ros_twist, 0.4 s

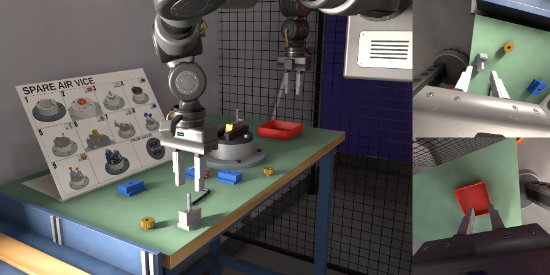R 437 -342 161, 0 0 -100, -99 12 0, 32. L 359 427 98, 0 0 -100, 100 -9 0, 40. Base. Camera -113 1111 427, 51 -81 -27, -85 -53 -2

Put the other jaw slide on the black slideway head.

right_twist: {linear: {x: 0.000, y: 0.000, z: 0.000}, angular: {x: 0.00, y: 0.00, z: 0.00}}
right_gripper: {position: 0.032}
left_twist: {linear: {x: 0.005, y: -0.005, z: -0.038}, angular: {x: 0.00, y: 0.00, z: 0.00}}
left_gripper: {position: 0.040}
cmd_vel: {linear: {x: 0.000, y: 0.000}, angular: {z: 0.000}}
